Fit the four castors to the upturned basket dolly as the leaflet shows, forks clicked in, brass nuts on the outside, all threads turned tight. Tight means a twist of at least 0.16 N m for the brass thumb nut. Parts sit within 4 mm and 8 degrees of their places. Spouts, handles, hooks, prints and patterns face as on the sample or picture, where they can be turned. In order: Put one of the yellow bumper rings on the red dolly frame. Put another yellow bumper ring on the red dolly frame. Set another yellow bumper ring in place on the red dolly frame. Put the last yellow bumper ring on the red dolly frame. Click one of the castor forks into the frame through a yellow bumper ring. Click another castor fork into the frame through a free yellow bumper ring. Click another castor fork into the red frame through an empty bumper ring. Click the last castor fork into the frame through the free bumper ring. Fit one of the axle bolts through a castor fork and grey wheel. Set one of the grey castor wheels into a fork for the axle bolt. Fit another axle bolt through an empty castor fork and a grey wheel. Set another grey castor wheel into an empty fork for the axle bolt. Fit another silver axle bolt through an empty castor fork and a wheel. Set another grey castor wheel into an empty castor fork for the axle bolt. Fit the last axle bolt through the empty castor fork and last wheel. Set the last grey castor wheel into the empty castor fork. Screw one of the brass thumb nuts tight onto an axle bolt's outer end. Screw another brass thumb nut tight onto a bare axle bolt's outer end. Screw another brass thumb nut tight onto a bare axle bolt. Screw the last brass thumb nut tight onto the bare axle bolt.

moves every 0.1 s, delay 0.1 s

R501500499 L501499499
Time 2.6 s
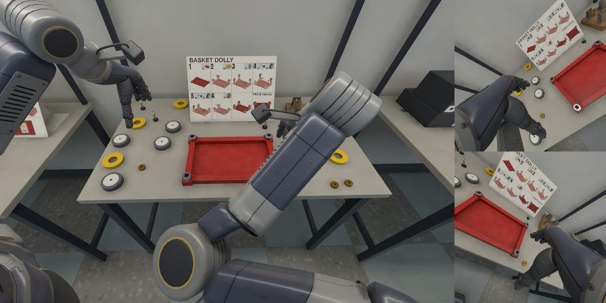C547 R538588332500600500507500600096t515488623i521606624m504606625r487607622l472604602e489579268 L444571352500600500493500400096t515512623i521394624m504394625r487393622l472396602e389562288 E504547

hold
Li501500500r500511501l500502501
Li502500500m501500500r500542494l502524507
Li502500500m502500500r502564467l506554496
Lr503552448l507562468
Lr502524453l504539454
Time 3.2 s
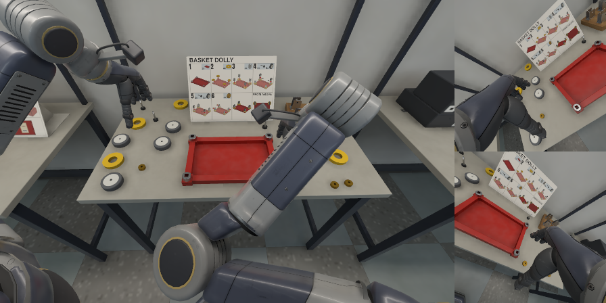C547 R538588332500600500507500600096t515488623i521606624m504606625r487607622l472604602e489579268 L444571352500600500493500400096t515512623i522395624m504394625r487421620l473410608e389562288 E504547

Li501500500
Ll500499484
Lr500500498
Lr500500498l501501497
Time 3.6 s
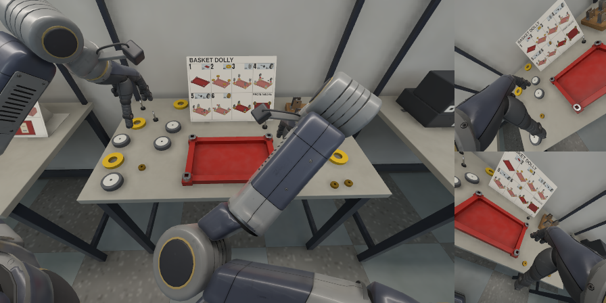C547 R538588332500600500507500600096t515488623i521606624m504606625r487607622l472604602e489579268 L444571352500600500493500400096t515512623i524395624m506394625r490460568l478461563e389562288 E504547

Ri501500500r500489501l500498501 Ll501500498
Ri502500500m501500500r500458494l502476507
Rm502500500r502436467l506446496
Rm502500500r503448447l507438468
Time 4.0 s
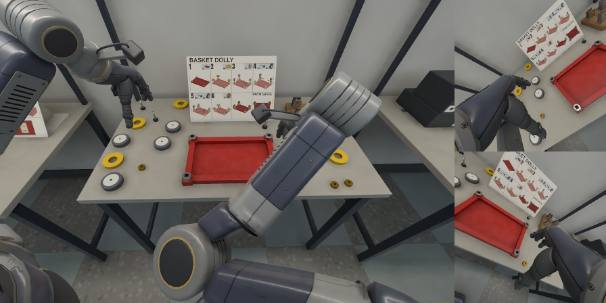C547 R538588332500600500507500600096t515488623i522605624m504606625r487579621l473590608e489579268 L444571352500600500493500400096t515512623i524395624m506394625r490460566l479461560e389562288 E504547

Ri501500500r502475456l504461454
Rl502488462
hold
Rr500501495l501501494
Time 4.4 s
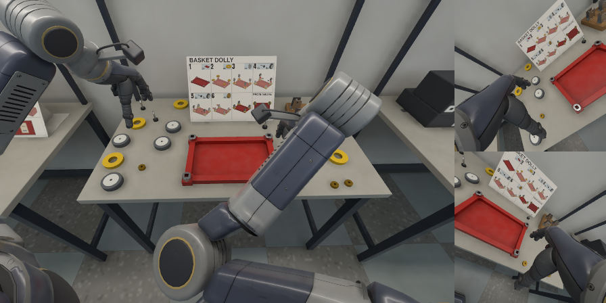C547 R538588332500600500507500600096t515488623i524605624m506606625r490539571l478539563e489579268 L444571352500600500493500400096t515512623i524395624m506394625r490460566l479461560e389562288 E504547

R501498499
R503496501502501500500l500500499
R506492505504502500500e505504507
R509487508507503500500e508507511
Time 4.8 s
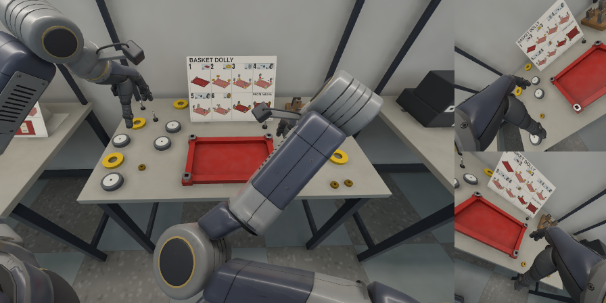C547 R538587333500600502508498600096t515488623i524605624m506606625r490540567l479539560e489579268 L444571352500600500493500400096t515512623i524395624m506394625r490460566l479461560e389562288 E504547

R512481512509504500500e510507515
R515476514511506500500e514509519
R516471516513506500500e518511522
R517468516515505499500e522513524
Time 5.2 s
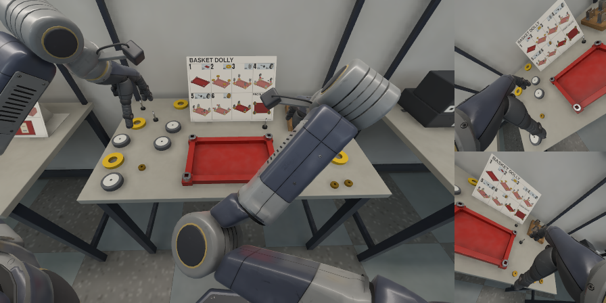C547 R544578340501599516515484598096t515488623i524605624m506606625r490540567l479539560e494582275 L444571352500600500493500400096t515512623i524395624m506394625r490460566l479461560e389562288 E504547

R517464516516505498500e525515525
R516463515517505497500e530516525
R514463514517504496500e535517525
R511465512516502495500e540518524
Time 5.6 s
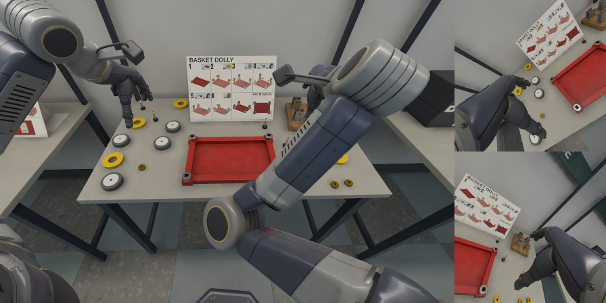C547 R551562348507592539521461589096t515488623i524605624m506606625r490540567l479539560e505588286 L444571352500600500493500400096t515512623i524395624m506394625r490460566l479461560e389562288 E504547

R506469511514500495500e544518522
R502476510512499494500e547519518
R498485510510497494500e550520514
R494494510507495494500e552519510
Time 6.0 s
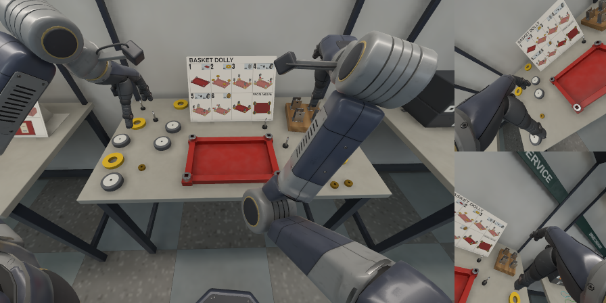C547 R553551353514583554518444581096t515488623i524605624m506606625r490540567l479539560e523596295 L444571352500600500493500400096t515512623i524395624m506394625r490460566l479461560e388562287 E504547

R492505509503495494500e552518505
R491516509499494495500e552516500
R491528508496493496500e552517494
R493538506492493497500e550516489
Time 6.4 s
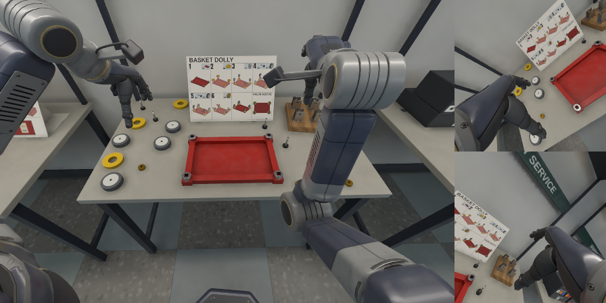C548 R548554359517579559505440580096t515488623i524605624m506606625r490540567l479539560e546603298 L444571352500600500493500400096t515512623i524395624m506394625r490460566l479461560e388562287 E504547

R495545503489495499500e547514487
R499549499488496501500e543512484
R503552496486498502500e540511481
R505553492485499503500e536509480
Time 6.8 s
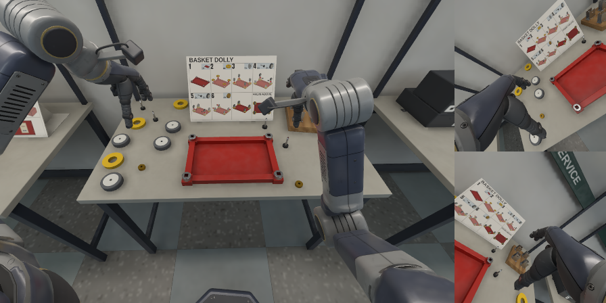C548 R546575359515587546498453588096t515488623i524605624m506606625r490540567l479539560e567610292 L444571352500600500493500400096t515512623i524395624m506394625r490460566l479461560e388562287 E504547

R505553488484500504500e531508479
R506551485484501505500e527507480
R506546484485502506500e523506480
R505542483486502505500e519505481
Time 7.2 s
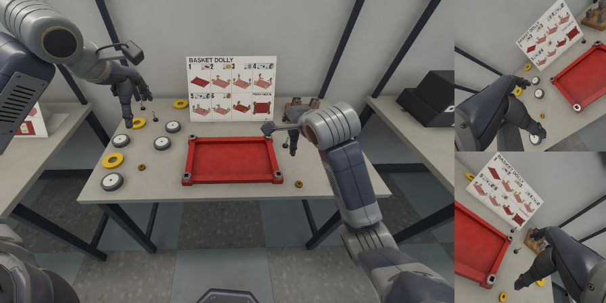C547 R548598354509597524501476597096t515488623i524605624m506606625r490540567l479539560e580613283 L444571352500600500493500400096t515512623i524395624m506394625r490460566l479461560e388562287 E504547

R504537483487502505500e516504483
R503531483489502505500e513504486
R503525485491502504500e510503488
R502518488493502503500e507501491
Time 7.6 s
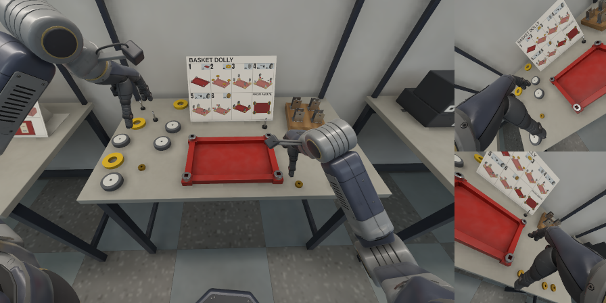C547 R549614346502600506505494600096t515488623i524605624m506606625r490540567l479539560e588616275 L444571352500600500493500400096t515512623i524395624m506394625r490460566l479461560e388562287 E504547

R501511492495501502500e504500495
R501506495e502500498
hold
R500499499500500500500
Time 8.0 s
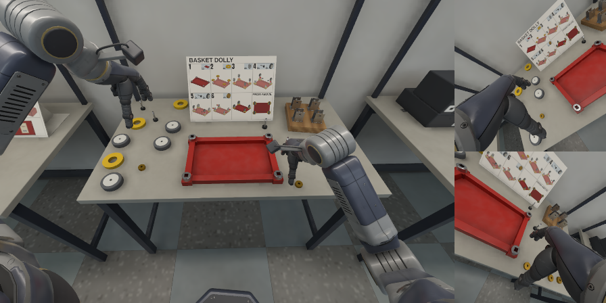C547 R550619343500600500507500600096t515488623i524605624m506606625r490540567l479539560e590616272 L444571352500600500493500400096t515512623i524395624m506394625r490460566l479461560e388562287 E504547

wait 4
R501499499
R501499498
hold
hold
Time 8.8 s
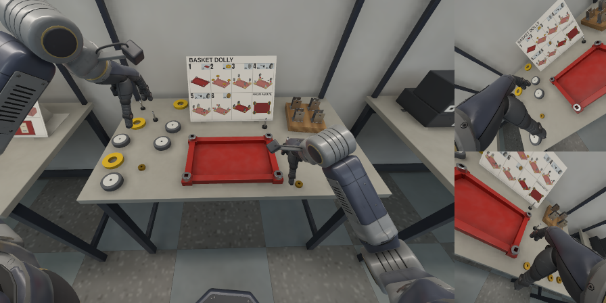C547 R550618343500600500507500600096t515488623i524605624m506606625r490540567l479539560e590616272 L444571352500600500493500400096t515512623i524395624m506394625r490460566l479461560e388562287 E504547

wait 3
E497507
E491523
E484539
E484541
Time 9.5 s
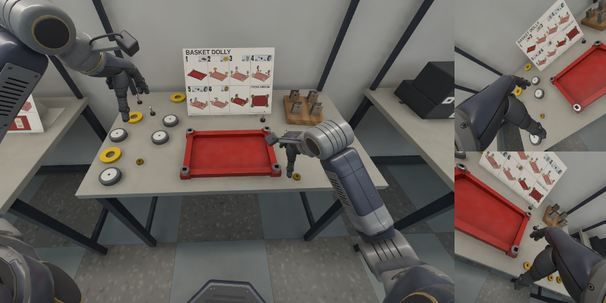C550 R548617344500600500505500600096t515488623i524605624m506606625r490540567l479539560e589615275 L441570351500600500495500400096t515512623i524395624m506394625r490460566l479461560e387561286 E503550

hold
hold
hold
hold
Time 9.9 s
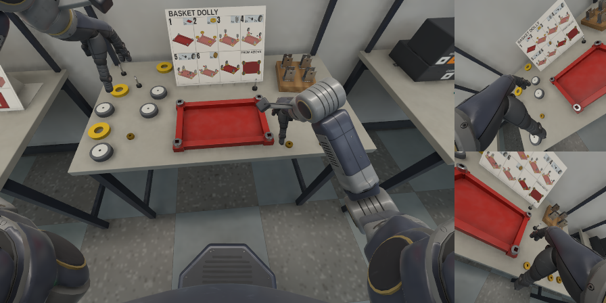C557 R542615348500600500500500600096t515488623i524605624m506606625r490540567l479539560e587613281 L436567350500600500500500400096t515512623i524395624m506394625r490460566l479461560e385559282 E500557

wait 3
B501501499
B506506496
B514515491
B522524486
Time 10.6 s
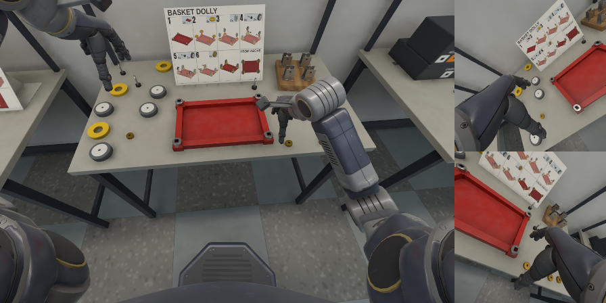C557 R542615349500600500500500600096t515488623i524605624m506606625r490540567l479539560e586613281 L436567350500600500500500400096t515512623i524395624m506394625r490460566l479461560e384559283 E500557

B529531482
B535537478
B540542475
B543545473
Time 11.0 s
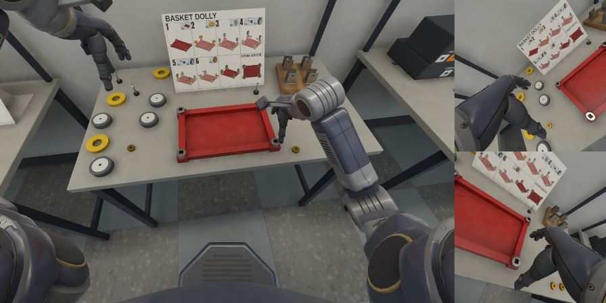C557 R542615349500600500500500600096t515488623i524605624m506606625r490540567l479539560e587613281 L436567351500600500500500400096t515512623i524395624m506394625r490460566l479461560e384559283 E500557

B544547472
B544547472
B542545473
B539541474
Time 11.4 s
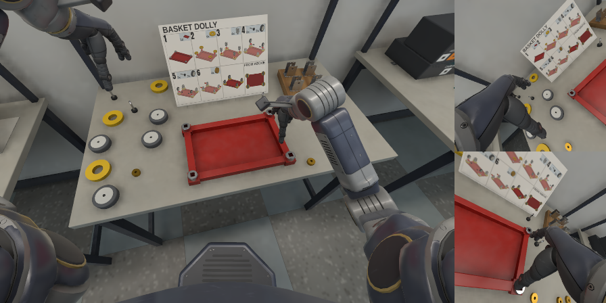C557 R542615348500600500500500600096t515488623i524605624m506606625r490540567l479539560e587613281 L436567350500600500500500400096t515512623i524395624m506394625r490460566l479461560e385559282 E500557

B535537477
B530531481
B522524486
B514516491
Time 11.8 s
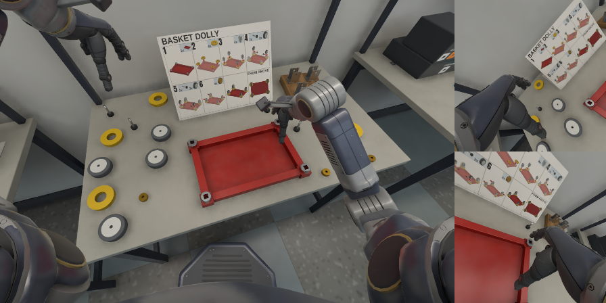C558 R542615348500600500500500600096t515488623i524605624m506606625r490540567l479539560e588613280 L436568350500600499500499400096t515512623i524395624m506394625r490460566l479461560e385559281 E500557

B506507496
hold
hold
hold
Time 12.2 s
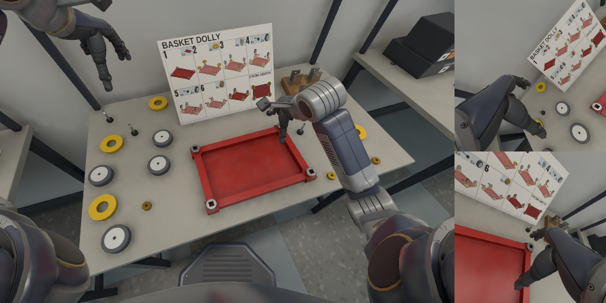C558 R543615348500600500500500600096t515488623i524605624m506606625r490540567l479539560e588613279 L436568350500600499500499400096t515512623i524395624m506394625r490460566l479461560e386558281 E500557

L499501501
hold
hold
hold
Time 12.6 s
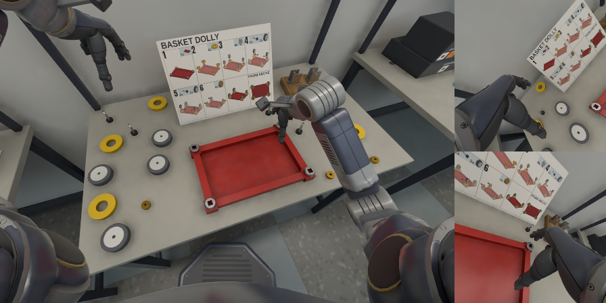C557 R542615348500600500500500600096t515488623i524605624m506606625r490540567l479539560e587613281 L436567350500600500500500400096t515512623i524395624m506394625r490460566l479461560e385559282 E500557

hold
L500497503t500499500i500504501
L498495510500499500500t500487503i499510503m500507501r500500499l500500499
L496491520500498500500t500497501i500503501m500503500r500500501
